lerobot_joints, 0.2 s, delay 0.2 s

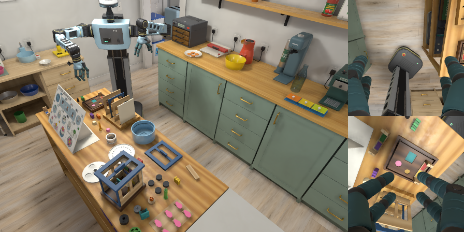R joints 100 33 -98 72 -77 83 57, 580 -171 251, 4 12 -99, -94 34 0, 34, tips 19 -25 131, 19 25 131, -19 25 131, -19 -25 131. L joints 111 65 -84 108 -73 111 -8, 415 282 379, 0 0 -100, 57 -82 0, 112, tips 19 66 131, 19 -66 131, -19 -66 131, -19 66 131. Torso joints 724. Base. Camera 2100 338 1100, -77 10 -63, 10 99 4
{"right_j1.pos": 99.5, "right_j2.pos": 33.3, "right_j3.pos": -98.2, "right_j4.pos": 71.7, "right_j5.pos": -77.4, "right_j6.pos": 83.3, "right_j7.pos": 57.3, "right_grip.pos": 30, "right_thumb_x.pos": 18.6, "right_thumb_y.pos": -25.1, "right_thumb_z.pos": 130.8, "right_index_x.pos": 18.6, "right_index_y.pos": 24.6, "right_index_z.pos": 131.0, "right_middle_x.pos": -18.6, "right_middle_y.pos": 24.7, "right_middle_z.pos": 131.0, "right_ring_x.pos": -18.6, "right_ring_y.pos": -24.7, "right_ring_z.pos": 131.0, "left_j1.pos": 110.6, "left_j2.pos": 64.6, "left_j3.pos": -83.5, "left_j4.pos": 108.4, "left_j5.pos": -72.8, "left_j6.pos": 110.6, "left_j7.pos": -7.5, "left_grip.pos": 100, "left_thumb_x.pos": 18.6, "left_thumb_y.pos": 66.1, "left_thumb_z.pos": 131.0, "left_index_x.pos": 18.6, "left_index_y.pos": -66.1, "left_index_z.pos": 131.0, "left_middle_x.pos": -18.6, "left_middle_y.pos": -66.1, "left_middle_z.pos": 131.0, "left_ring_x.pos": -18.6, "left_ring_y.pos": 66.1, "left_ring_z.pos": 131.0, "t1.pos": 723.6, "forward.pos": 0.0, "left.pos": 0.0, "turn_left.pos": 0.0}

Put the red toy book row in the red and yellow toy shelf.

{"right_j1.pos": 99.8, "right_j2.pos": 34.7, "right_j3.pos": -98.2, "right_j4.pos": 73.4, "right_j5.pos": -77.5, "right_j6.pos": 83.2, "right_j7.pos": 57.6, "right_grip.pos": 30, "right_thumb_x.pos": 18.6, "right_thumb_y.pos": -25.3, "right_thumb_z.pos": 130.8, "right_index_x.pos": 18.6, "right_index_y.pos": 25.4, "right_index_z.pos": 130.7, "right_middle_x.pos": -18.6, "right_middle_y.pos": 25.5, "right_middle_z.pos": 130.7, "right_ring_x.pos": -18.6, "right_ring_y.pos": -25.5, "right_ring_z.pos": 130.7, "left_j1.pos": 111.0, "left_j2.pos": 64.5, "left_j3.pos": -83.3, "left_j4.pos": 109.4, "left_j5.pos": -72.2, "left_j6.pos": 110.8, "left_j7.pos": -6.4, "left_grip.pos": 100, "left_thumb_x.pos": 18.6, "left_thumb_y.pos": 66.1, "left_thumb_z.pos": 131.0, "left_index_x.pos": 18.6, "left_index_y.pos": -66.1, "left_index_z.pos": 131.0, "left_middle_x.pos": -18.6, "left_middle_y.pos": -66.1, "left_middle_z.pos": 131.0, "left_ring_x.pos": -18.6, "left_ring_y.pos": 66.1, "left_ring_z.pos": 131.0, "t1.pos": 723.6, "forward.pos": 43.6, "left.pos": 70.9, "turn_left.pos": -9.7}
